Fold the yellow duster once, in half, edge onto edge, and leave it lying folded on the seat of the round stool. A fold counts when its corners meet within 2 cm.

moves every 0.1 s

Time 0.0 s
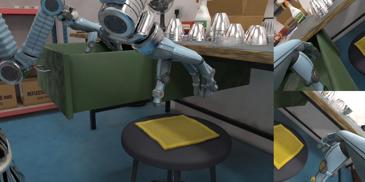C516 R524540382500600500582500557108t516523626i525655627m507655627r489656622l472656603e479441308 L468528466500600500418500443108t516477626i525345627m507345627r489344622l472344603e388537461

hold
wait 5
R501499499500501499500
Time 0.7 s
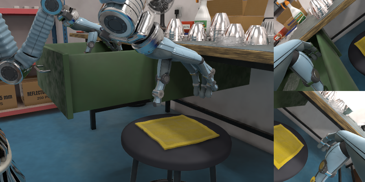C516 R525540382500600500582500557108t516523626i525655627m507655627r489656622l472656603e479441308 L468528466500600500418500443108t516477626i525345627m507345627r489344622l472344603e388537461

R504498496500502498500
R507496492500504497500
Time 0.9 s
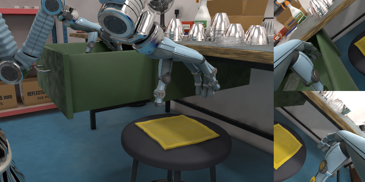C516 R526539381502600500584499555108t516523626i525655627m507655627r489656622l472656603e479442308 L468528466500600500418500443108t516477626i525345627m507345627r489344622l472344603e388537461

R510495489500506496500e491512486
R511497488500507496500e490518484
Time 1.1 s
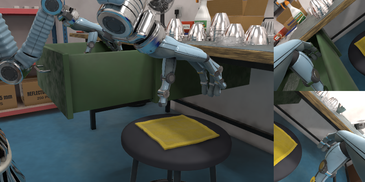C516 R528538378505600500586496551108t516523626i525655627m507655627r489656622l472656603e477444305 L468528466500600500418500443108t516477626i525345627m507345627r489344622l472344603e388537461

R509499489500508496500e490523485
R506503492500508497500e492526487
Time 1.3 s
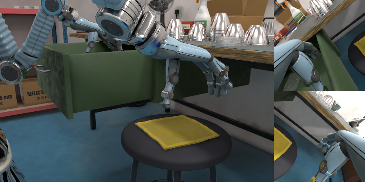C516 R530538376508600499589493545108t516523626i525655627m507655627r489656622l472656603e475449301 L468528466500600500418500443108t516477626i525345627m507345627r489344622l472344603e388537461

R503507498501507498500e494534490
R500510506501506500500e497538492
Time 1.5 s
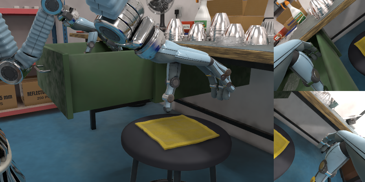C516 R531540376509600500591492540108t516523626i525655627m507655627r489656622l472656603e474456299 L468528466500600500418500443108t516477626i525345627m507345627r489344622l472344603e388537461

R495513513501504502500e499539498
R491515521501501503500
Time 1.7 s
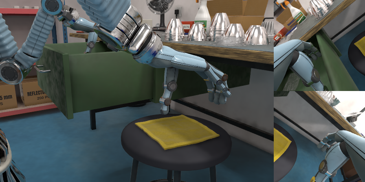C516 R530543378507600500592493538108t516523626i525655627m507655627r489656622l472656603e473465298 L468528466500600500418500443108t516477626i525345627m507345627r489344622l472344603e388537461

R488514526500499503500
R487511528500498504500
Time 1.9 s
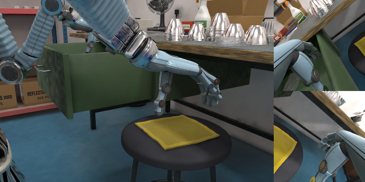C516 R527547385504600500592496539108t516523626i525655627m507655627r489656622l472656603e475473300 L468528466500600500418500443108t516477626i525345627m507345627r489344622l472344603e388537461

R487509527500497504500
R489506523500496503500e508517511
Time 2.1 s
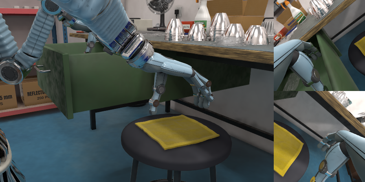C516 R524549391501600500591499541108t516523626i525655627m507655627r489656622l472656603e476479303 L468528466500600500418500443108t516477626i525345627m507345627r489344622l472344603e388537461

R493504516e506510508
R496502508
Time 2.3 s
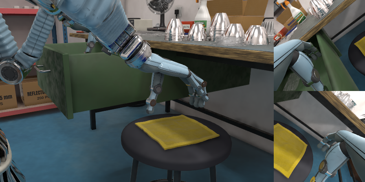C516 R523549394500600500591500542108t516523626i525655627m507655627r489656622l472656603e478482305 L468528466500600500418500443108t516477626i525345627m507345627r489344622l472344603e388537461

R498500502500499500500
L499500500
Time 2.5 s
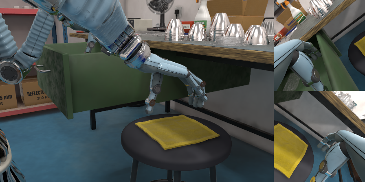C516 R522549394500600500590500543108t516523626i525655627m507655627r489656622l472656603e478482305 L468528466500600500418500443108t516477626i525345627m507345627r489344622l472344603e388537461

hold
hold
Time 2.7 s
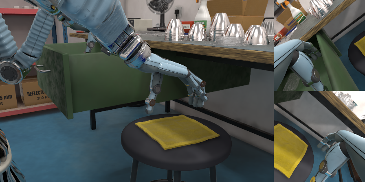C516 R522549394500600500590500543108t516523626i525655627m507655627r489656622l472656603e478482305 L468528466500600500418500443108t516477626i525345627m507345627r489344622l472344603e388537461

R503503507t500507501i500490500m500491500r500491500l501495503
R507506515t500509502i500488500m500488500r500488500l500491503
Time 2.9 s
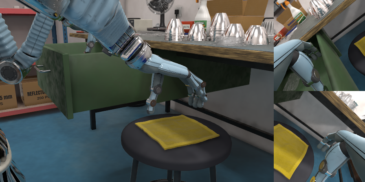C516 R523550396500600500590500543108t516526627i525650628m506650627r489651623l473653605e478484306 L468528466500600500418500443108t516477626i525345627m507345627r489344622l472344603e388537461

R511511525t500511500i500488500m500488500r500488500l500490502
R514515533t500510500i500488500m500488500r500488500l500488500
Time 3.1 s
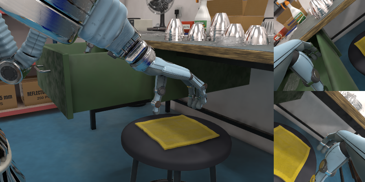C516 R525552400500600500590500543096t516531628i525644627m506644627r489645622l472647607e480490310 L468528466500600500418500443108t516477626i525345627m507345627r489344622l472344603e388537461

R517518540t500512500i500488500m500488500r500488500l500489499
R518519543t500508500i500488500m500488500r500488500l500489500 L500500500
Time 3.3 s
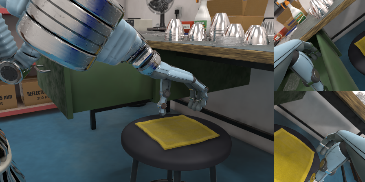C516 R530558411500600499590501543080t516538630i525634627m506635627r489635622l473637606e482498318 L468528466500600500418500443108t516477626i525345627m507345627r489344622l472344603e388537461

R518519544501501500500t500506499i500488500m500488500r500488500l500489500e512529543
R518519543t500505498i500488500m500488500r500488500l500488500e510523544
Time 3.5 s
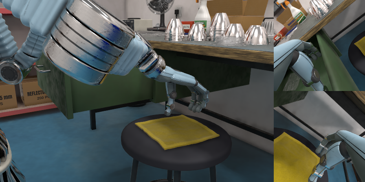C516 R532561419499600500590501543071t516541628i525629627m506629627r489630622l473632606e485504328 L468528466500600500418500443108t516477626i525345627m507345627r489344622l472344603e388537461

R518518540t500507500i500488500m500488500r500488500l500489500e507519541
R515516535t500512500i500488500m500488500r500488500l500489500
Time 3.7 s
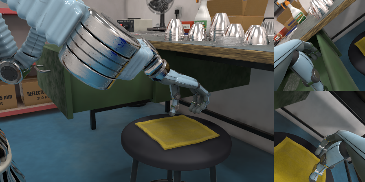C516 R537566430499600500590501543057t516546628i525619627m506620627r489620622l473623606e487509337 L468528466500600500418500443108t516477626i525345627m507345627r489344622l472344603e388537461

R511512526t500512500i500495500m500495500r500495500l500495500
R508507516t500512499i500495500m500495500r500495500l500495500
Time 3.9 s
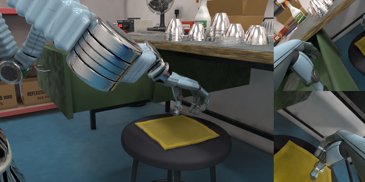C516 R539568434499600500590501543046t516552628i525615627m506615627r489616622l473618606e487511344 L468528467500600500418500443108t516477626i525345627m507345627r489344622l472344603e388537461

R504503507t500512499i500497500m500496500r500497500l500497500
Rt500501500i500499500m500499500
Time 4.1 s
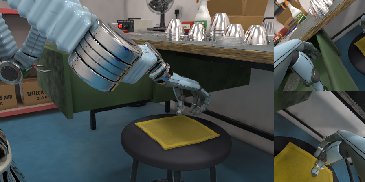C516 R540569436499600500591500543035t516561627i525612627m506613627r489614622l473616606e487512346 L468528466500600500418500443108t516477626i525345627m507345627r489344622l472344603e388537461

Rt500504500i500495500m500496500
Rt500505499i500499500m500499500
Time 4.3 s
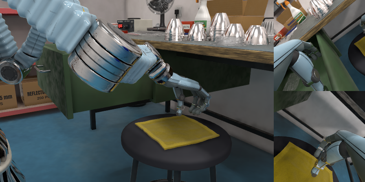C516 R540569436500600500591500542034t516561627i525611627m506612627r489613622l473616606e487512346 L468528466500600500418500443108t516477626i525345627m507345627r489344622l472344603e388537461

Rt500509499i500496499m500498499
R500500500t501515498i499492498m500495499
